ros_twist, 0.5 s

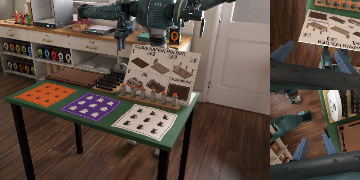R 258 -136 190, 0 0 -100, 100 -1 0, 40. L 375 371 373, 0 0 -100, 0 -100 0, 110. Base. Camera 1653 744 634, -80 -44 -42, -49 87 2

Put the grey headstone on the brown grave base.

right_twist: {linear: {x: 0.000, y: 0.000, z: 0.000}, angular: {x: 0.00, y: 0.00, z: 0.00}}
right_gripper: {position: 0.040}
left_twist: {linear: {x: 0.000, y: 0.000, z: 0.000}, angular: {x: 0.00, y: 0.00, z: 0.00}}
left_gripper: {position: 0.110}
cmd_vel: {linear: {x: 0.146, y: 0.029}, angular: {z: 0.137}}
